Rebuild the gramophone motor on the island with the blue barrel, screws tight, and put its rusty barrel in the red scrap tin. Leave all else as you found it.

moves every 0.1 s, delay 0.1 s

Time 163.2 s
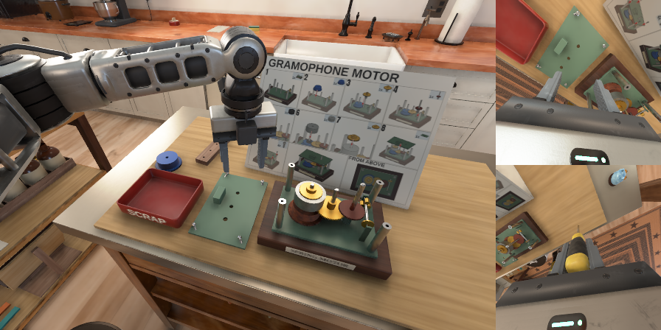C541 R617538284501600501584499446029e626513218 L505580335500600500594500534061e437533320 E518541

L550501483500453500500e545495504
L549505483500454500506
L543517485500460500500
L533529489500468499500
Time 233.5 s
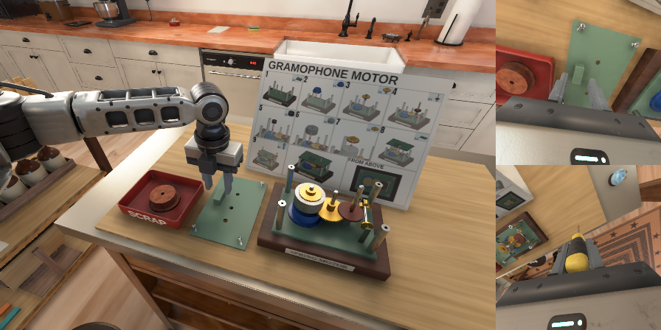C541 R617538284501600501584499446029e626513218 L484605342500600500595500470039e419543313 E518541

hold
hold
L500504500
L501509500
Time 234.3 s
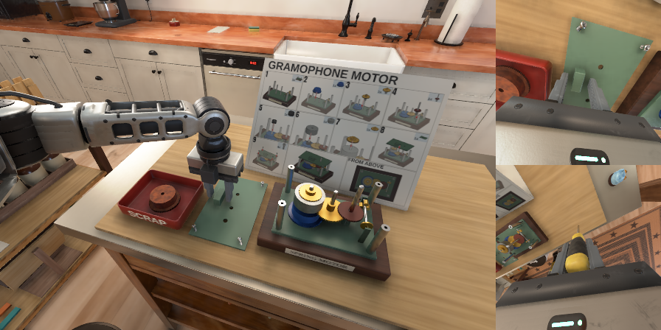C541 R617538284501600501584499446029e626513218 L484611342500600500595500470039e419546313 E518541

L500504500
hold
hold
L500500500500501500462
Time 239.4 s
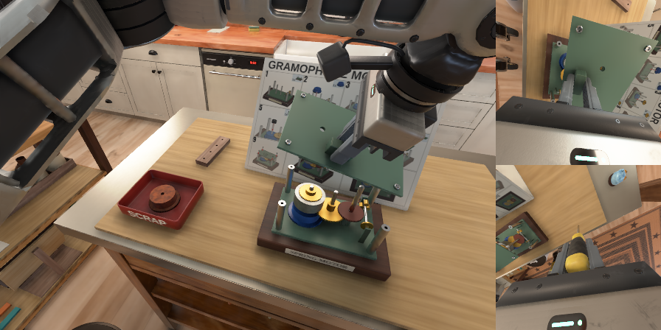C541 R617538284501600501584499446029e626513218 L536555318480589542534466588018e477499306 E518541

L499486502513500504500e510479482
L499492500507500502500e505489490
L500500499499500499500e499496498
L501508498490500495500e492502506
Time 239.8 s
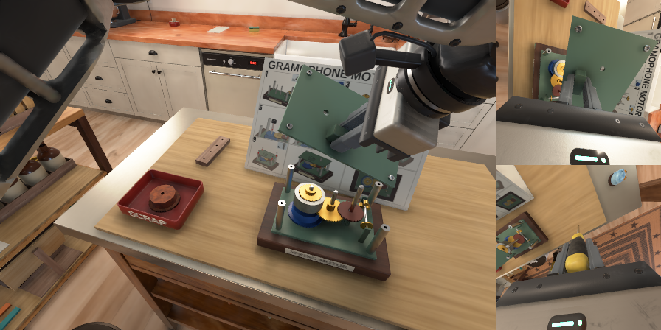C541 R617538284501600501584499446029e626513218 L535551319475581553536457583018e479494302 E518541

L502513496485500492500e486508512
L502514495484500491500e484513515
L502513495485500491500e484515515
L502512496485500491500e485516515
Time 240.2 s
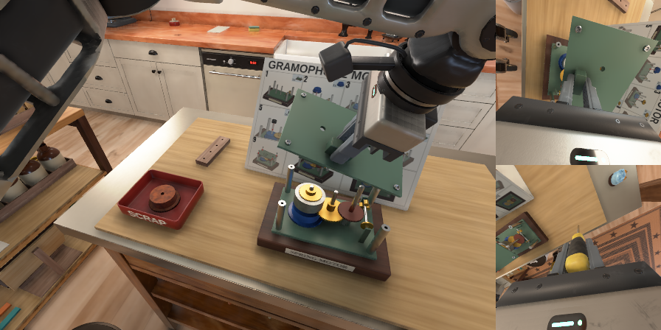C541 R617538284501600501584499446029e626513218 L536559317486595529532477592018e473500308 E518541

L502514495484500491500e485522516
L502517496484500491500e485526516
L502520496486500493500e488523512
L501521497491500495500e493519509
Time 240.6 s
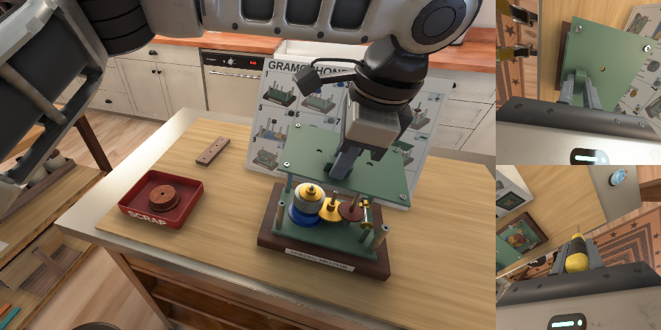C541 R617538284501600501584499446029e626513218 L537566315496600507531494595018e467511315 E518541

L501516497496500497500e496512505
L500506499e498504502
L500498500e500499500
Le500497499
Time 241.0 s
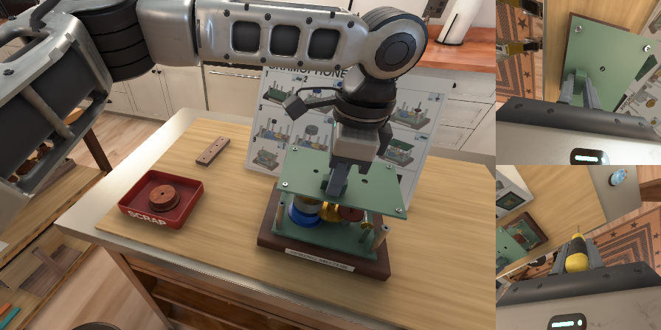C541 R617538284501600501584499446029e626513218 L537573315499600500531500595018e465514316 E518541

hold
L500496500501500499500
L500498499
L500501499501499499500
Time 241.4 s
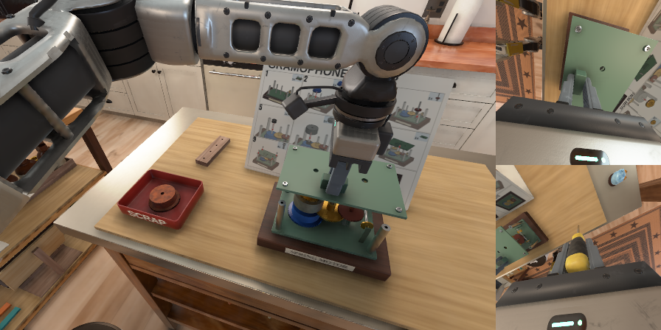C541 R617538284501600501584499446029e626513218 L537572315500600500530500595018e465514316 E518541

L500504499
L500506500
L500507500
L500507500
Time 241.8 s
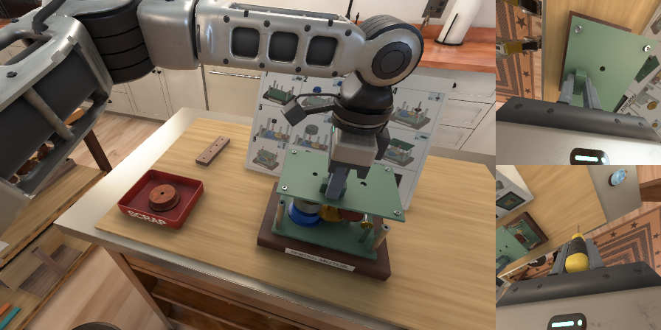C541 R617538284501600501584499446029e626513218 L537576315500600500530500596018e465516317 E518541

L500506499
L500504499
L500502500
hold
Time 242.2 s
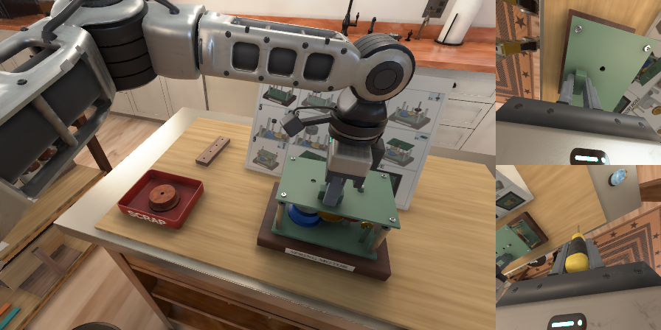C541 R617538284501600501584499446029e626513218 L537580315500600500530500595018e466518317 E518541

hold
hold
L501498499
L501500499
L501500500
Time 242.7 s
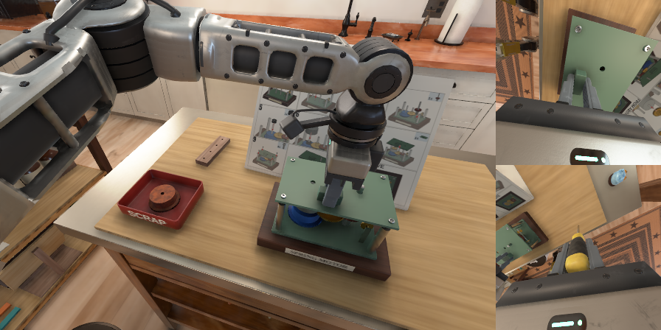C541 R617538284501600501584499446029e626513218 L538580315500600500530500595018e466518317 E518541

L500498501
L499496501
L498496501
L498496499
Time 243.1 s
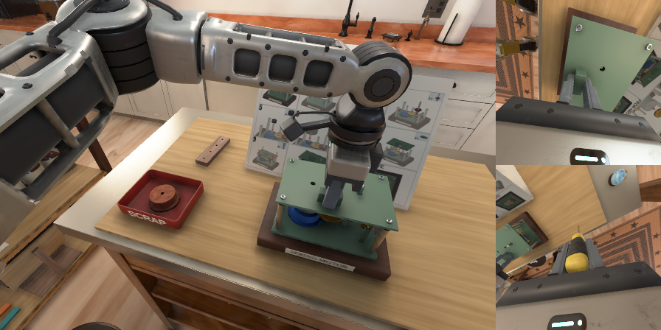C541 R617538284501600501584499446029e626513218 L537581315500600500530500595018e466518317 E518541

L499497498
L500497498
L501497498
L502497499
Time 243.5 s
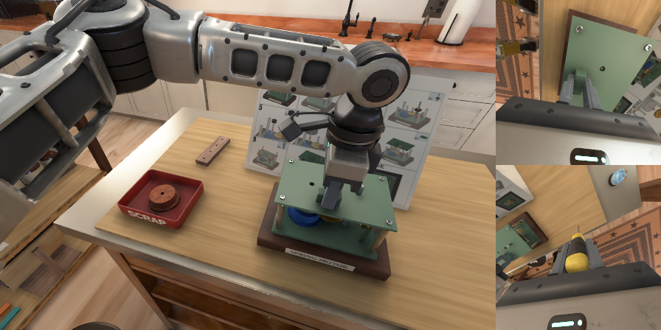C541 R617538284501600501584499446029e626513218 L537581314500600500530500596018e465518317 E518541

L503497501
L502497502e502497500
L500497502e501496499
L498496501e498497500
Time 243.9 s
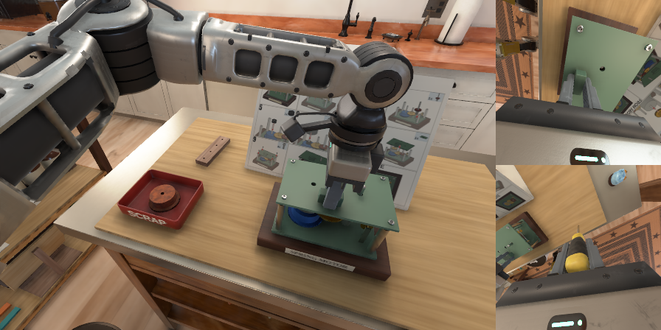C541 R617538284501600501584499446029e626513218 L538581315500600500530500595018e466518317 E518541

L497496500e497498501
L498497499e499497500
L499498498e500498500
L501497498e501499500
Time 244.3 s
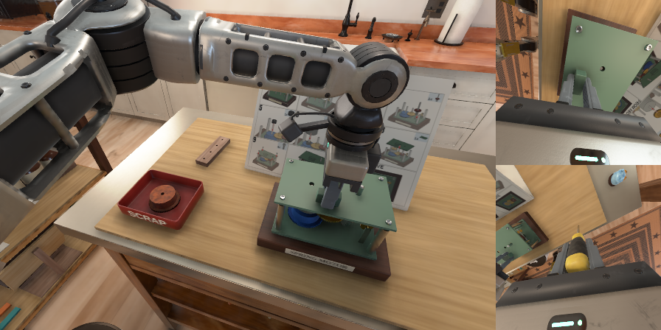C541 R617538284501600501584499446029e626513218 L537581315500600500530500596018e466518317 E518541

L502497498e503498499
L502497499e502498500
L502497500e503498499
L500497501e500499500
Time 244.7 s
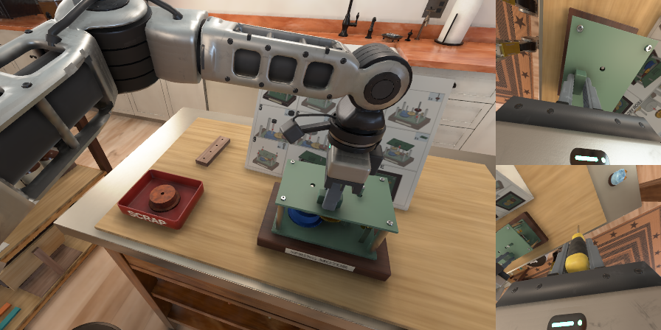C541 R617538284501600501584499446029e626513218 L538581314500600500530500596018e466518317 E518541

L499498501e499500501
L499500501e500499500
L499501500
L500501500
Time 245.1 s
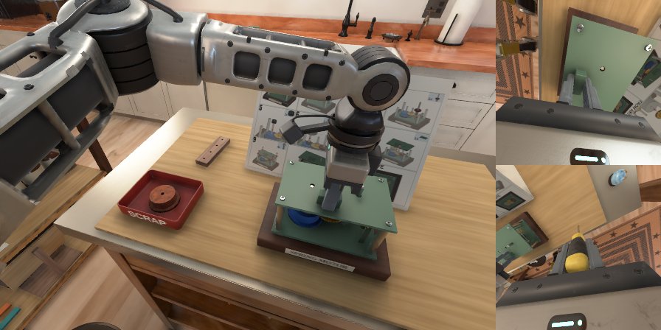C541 R617538284501600501584499446029e626513218 L537582315500600500530500595018e466518317 E518541

L500501500
L500500500
hold
hold
L500503500500500500518
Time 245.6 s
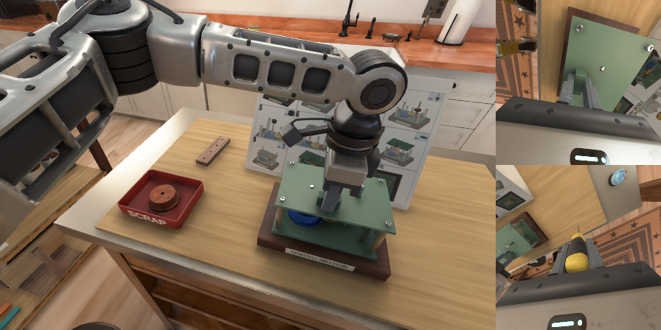C541 R617538284501600501584499446029e626513218 L537583315500600500530500596018e466519317 E518541

hold
hold
hold
L499494500
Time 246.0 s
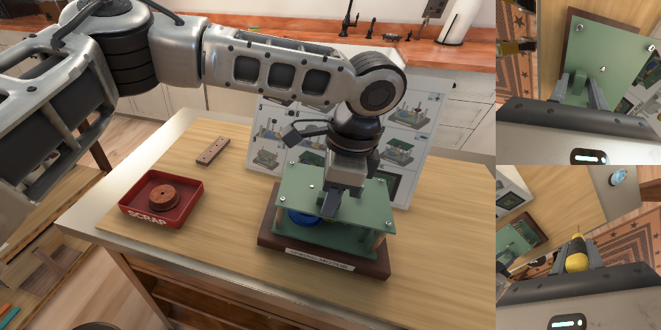C541 R617538284501600501584499446029e626513218 L538583315500600500530500596036e466519318 E518541

L499481500500499500500
L494469499498492497500
L484463498496480493503e469482501
L473467498494469490505e451484501
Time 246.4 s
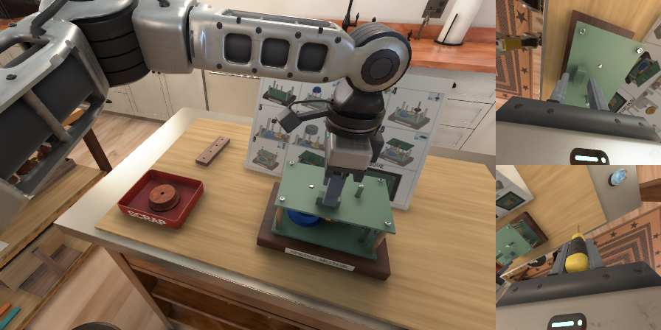C541 R617538284501600501584500446029e626513218 L534572314505600498516501599039e459514317 E518541

L466477497491461487500e439493500
R492499503500502500500 L463484496487457487500e434501496
R479499507500506500500 L463485496484457488500
R466499512500509500500 L463486497481458488505
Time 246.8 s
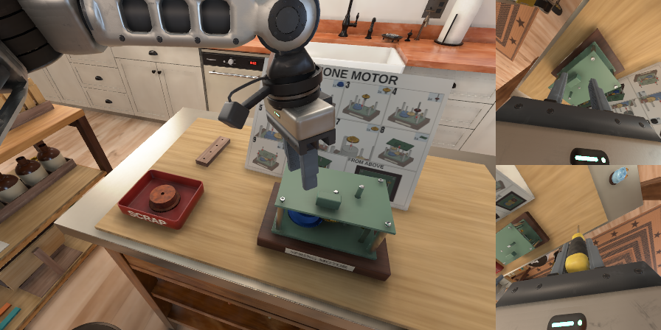C541 R613538285501600501582500442029e626512220 L519564313527596491459520589041e432513316 E518541

R456499515500511500500 L463486497479458489500
R451499517500513500500e490484524 L463485497476459490500
R449499517500514501500e487482526 L463485497474461491500
R449499517500514501500e485483527 L463485497472463492505
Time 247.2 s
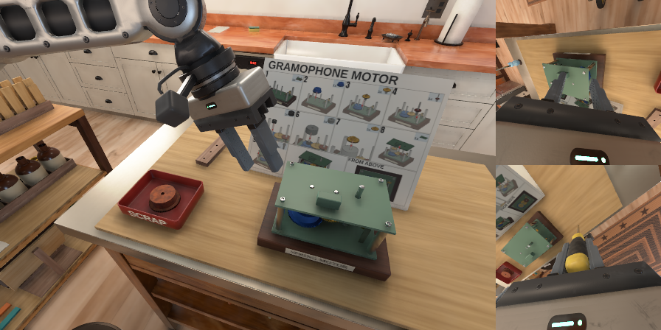C541 R590538293501600500568499426029e622506230 L501557311553583483422555530051e406520305 E518541

R449500517500513500500e482484530 L463484497470465493500
R450501517500513500500e479484530 L463484497468466493500
R450503517500513501500e477485530 L462484497466468494500
R455505516501512501500 L462484497463470494505
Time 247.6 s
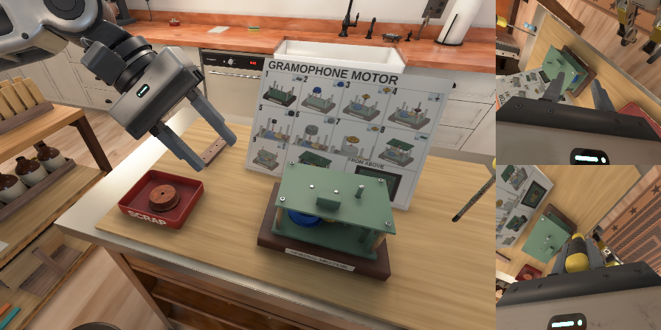C541 R569539300502600500552499415029e613499243 L485549310571567477430560461056e388527288 E518541

R462507513501510500500 L462483497462472495500
R475506509500507500500 L463483497461475496503
R489503504 L463483497459478496500
L465485498461481496500
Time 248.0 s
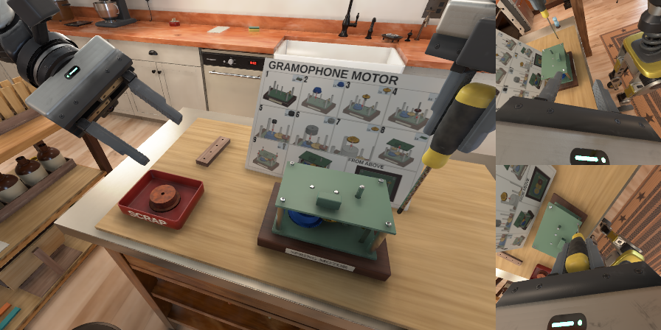C541 R560541303502600500545499411029e607497251 L469542309584546472458525413059e379533271 E518541

L471487498467485497500
L480492499477491498500
L491496500
L498499500497500500500
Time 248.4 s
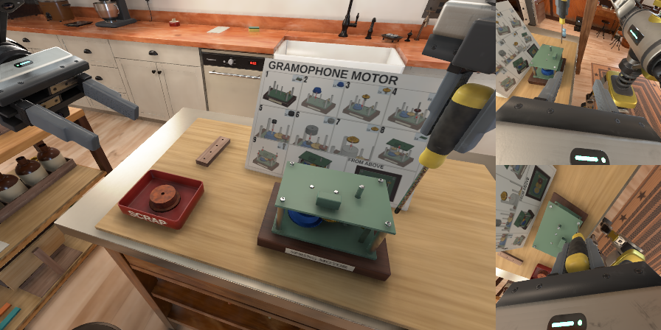C541 R560541303502600500545499411029e607497250 L461539309589535471468500405059e377535264 E518541

hold
L501501500
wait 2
R500501500 L500501500
R500502500
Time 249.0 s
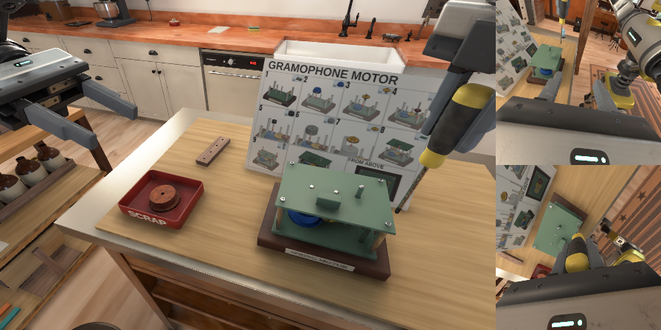C541 R560541303502600500545499411029e607497250 L462539309589535470468500405059e377535264 E518541

R500501500500501500500
hold
hold
R499508499500496500500
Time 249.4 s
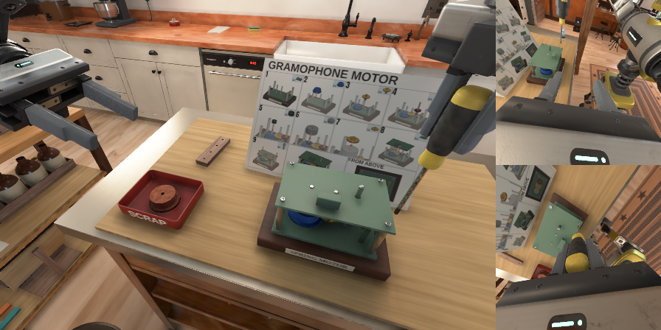C541 R560541303502600500544499410029e607497251 L462540309589535470468500405059e377535264 E518541

R499516498501493500500 L501500500
R500518499501494500500
R500515500500501500500
R500509500499523500500e499497499
